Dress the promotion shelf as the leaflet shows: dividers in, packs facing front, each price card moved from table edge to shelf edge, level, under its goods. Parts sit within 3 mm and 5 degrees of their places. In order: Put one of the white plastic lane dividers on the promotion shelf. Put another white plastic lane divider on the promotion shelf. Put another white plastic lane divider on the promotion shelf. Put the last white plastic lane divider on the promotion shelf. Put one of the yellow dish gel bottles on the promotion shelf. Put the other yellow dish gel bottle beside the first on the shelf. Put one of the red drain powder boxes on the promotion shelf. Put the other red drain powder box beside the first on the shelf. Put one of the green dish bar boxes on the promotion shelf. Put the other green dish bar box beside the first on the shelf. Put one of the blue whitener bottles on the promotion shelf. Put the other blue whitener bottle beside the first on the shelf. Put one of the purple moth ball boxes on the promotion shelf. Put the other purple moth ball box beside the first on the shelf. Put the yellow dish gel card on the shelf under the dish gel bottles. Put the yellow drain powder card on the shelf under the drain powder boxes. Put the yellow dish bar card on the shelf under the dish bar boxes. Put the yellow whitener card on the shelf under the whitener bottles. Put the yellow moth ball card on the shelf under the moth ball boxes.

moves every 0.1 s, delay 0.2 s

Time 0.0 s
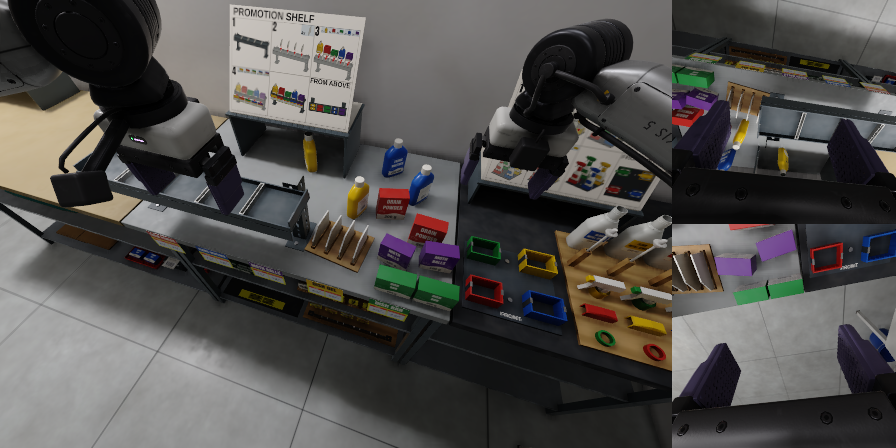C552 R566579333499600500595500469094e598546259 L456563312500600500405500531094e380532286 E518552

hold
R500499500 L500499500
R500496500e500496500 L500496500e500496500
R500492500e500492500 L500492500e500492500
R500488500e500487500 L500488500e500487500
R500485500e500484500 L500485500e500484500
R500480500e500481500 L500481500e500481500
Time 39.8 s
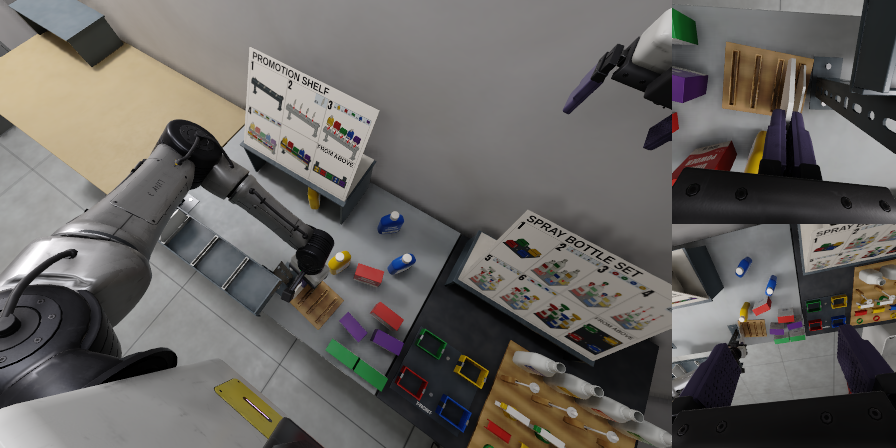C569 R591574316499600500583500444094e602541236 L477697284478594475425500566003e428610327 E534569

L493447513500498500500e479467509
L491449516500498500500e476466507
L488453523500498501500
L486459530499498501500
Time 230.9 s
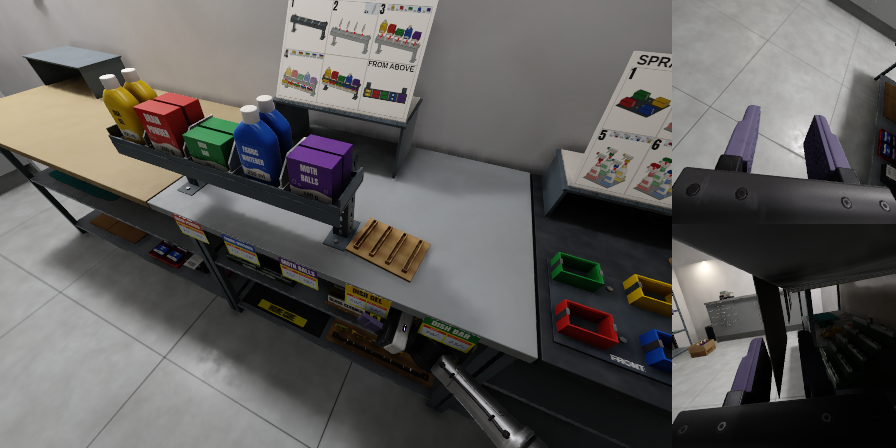C546 R516654328415466540543500591028e592648240 L308638242412546514509487599044e350553184 E506546

hold
R500500500500500500472
hold
hold
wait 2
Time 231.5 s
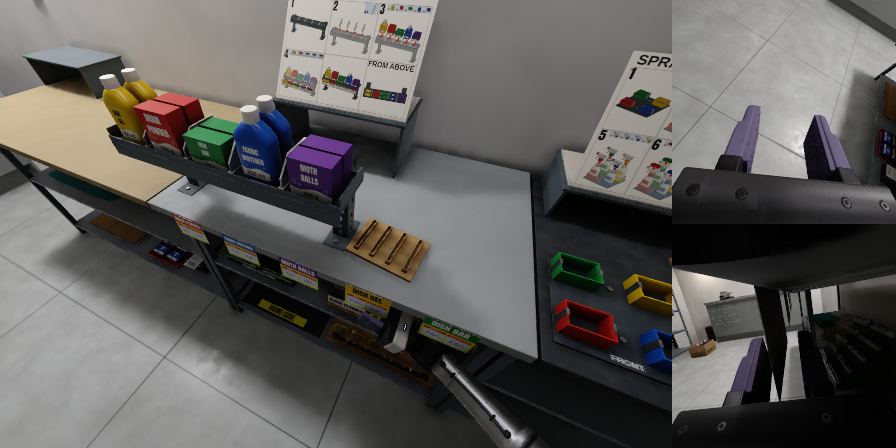C546 R516653328415466540542500591028e592647240 L308638242412546514509487599044e350553184 E506546

hold
hold
hold
R499500497
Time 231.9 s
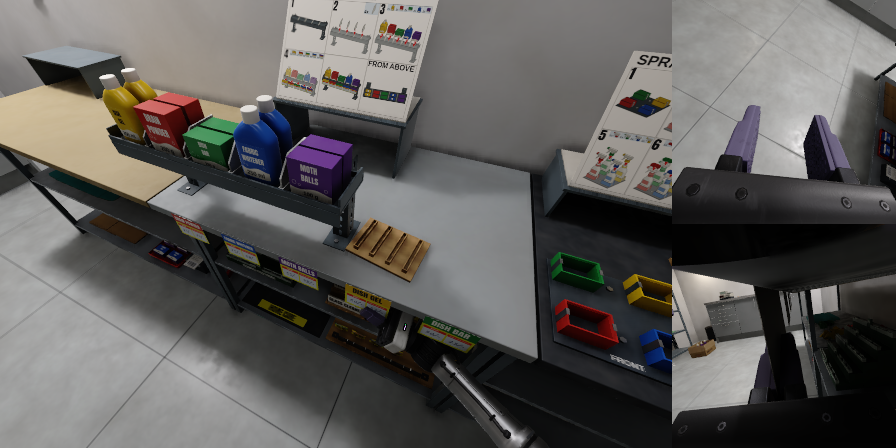C546 R516653328415466540542500591000e592647240 L308638242412546514509487599044e350553184 E506546

R496500491
R493500484
R492501482
R491501481
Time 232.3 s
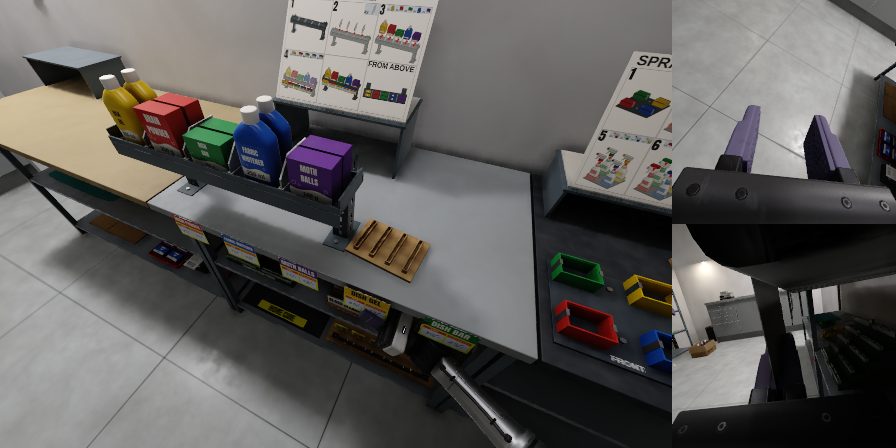C546 R515653326415466540542500591000e593648239 L308638242412546514509487599044e350553184 E506546

R490499479
R487500473
R484500465
R482500460
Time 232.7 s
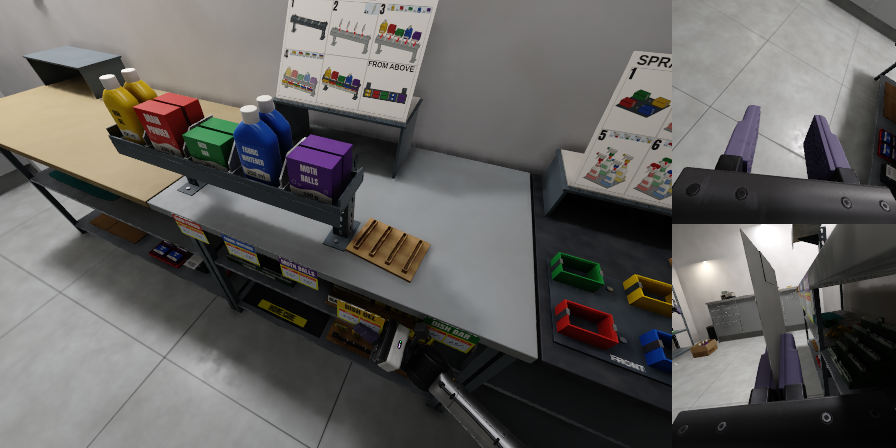C546 R512653319415466540543500590000e594650233 L308638242412546514509487599044e350553184 E506546

R482500461e498511471
R485500468e497510476
R489500478e498506484
R494500488
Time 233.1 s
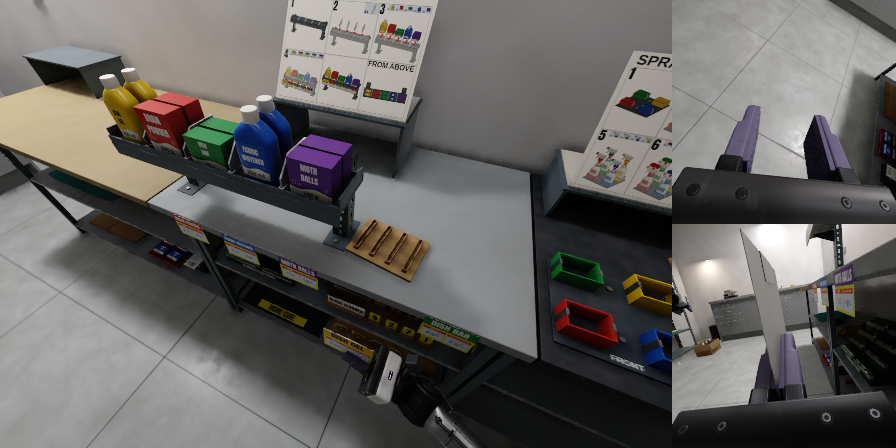C546 R505653303415466540543500590000e595655222 L308638242412546514509487599044e350553185 E506546

hold
R500500499
hold
hold
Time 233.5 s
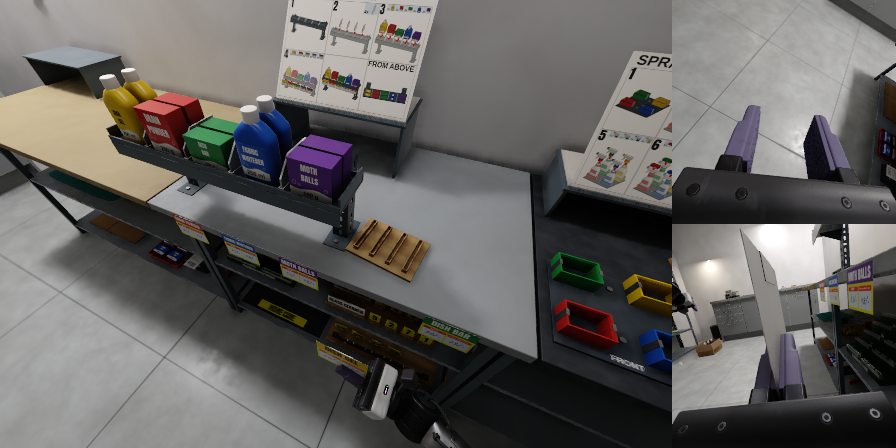C546 R502653297415466540542500591000e594656217 L308638242412546514509487599044e350553184 E506546

B501500502
B501500507
B500500514
B499500522
B500500529
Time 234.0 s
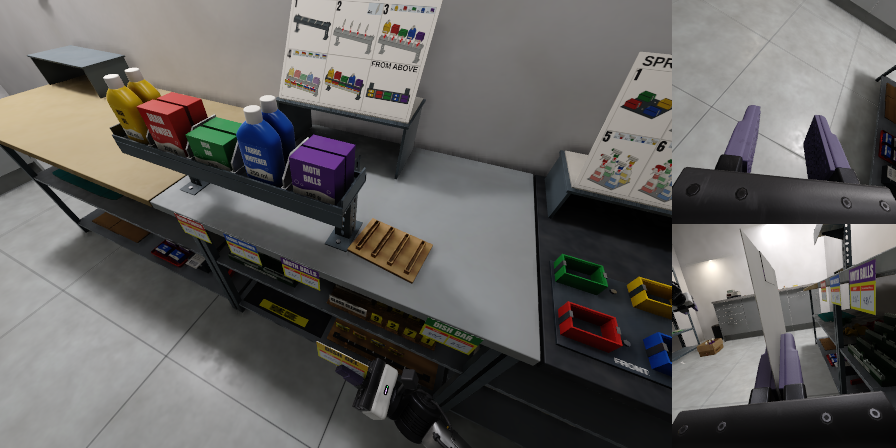C546 R502653297415466540542500591000e594656217 L308639242412546514509487599044e350553185 E506546

B500500537
B500500544
B500500550
B500500556
